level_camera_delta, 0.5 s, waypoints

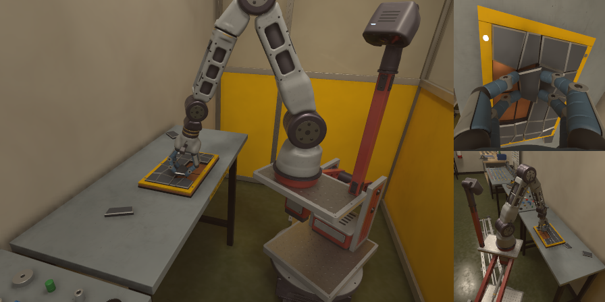R -158 498 878, -24 97 5, -96 -24 10, 31, tips 18 -23 146, 18 25 146, -18 22 146, -18 -22 145. Base. Camera 546, 1 43 90, 100 -2 0

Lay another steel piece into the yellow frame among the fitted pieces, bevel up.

R501505501500500500485t500511496i500485496m500490497r500509497 B500500500
